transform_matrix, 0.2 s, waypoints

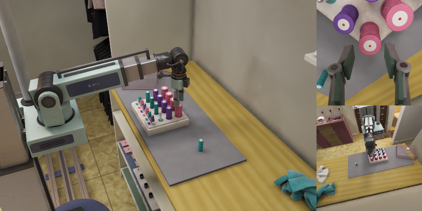R 600 -82 1002, 0 0 -100, 70 71 0, 44. Base. Camera 67 -1230 1854, 29 77 -57, 93 -37 -3
matrix: -0.711 0.703 0.004 0.600 0.703 0.711 -0.002 -0.082 -0.004 0.001 -1.000 1.002; gripper: 0.044
base: 0.000 0.000 0.000

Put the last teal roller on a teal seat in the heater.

matrix: -0.781 0.625 -0.004 0.600 0.625 0.781 0.001 -0.125 0.004 -0.002 -1.000 1.017
base: 0.000 0.001 0.000
